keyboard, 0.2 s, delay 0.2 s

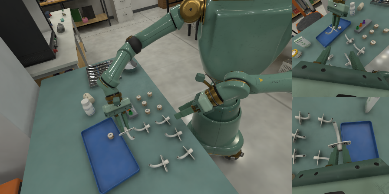R -164 543 399, 19 83 -53, -81 -17 -56, 14. L 71 468 398, -82 57 6, 35 42 84, 60. Camera 660, -9 68 73, 99 13 0

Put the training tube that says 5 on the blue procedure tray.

R> a26 f16 s11 i1 e7 l3 x14
